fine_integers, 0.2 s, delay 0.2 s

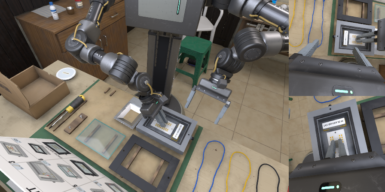R 522 130 47, 14 56 -82, 97 -24 0, 11. L 491 262 130, 54 -20 -82, -34 -94 0, 110. Base. Camera 938 155 651, -65 -18 -74, -29 96 3
52157,13007,4730,-21190,-16546,-6677,1084,49141,26204,12990,28531,-5066,9025,11000,0,0,0

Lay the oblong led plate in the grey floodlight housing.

52199,13036,4463,-21185,-16552,-6695,2084,49144,26201,12995,28531,-5067,9027,11000,11,1,0
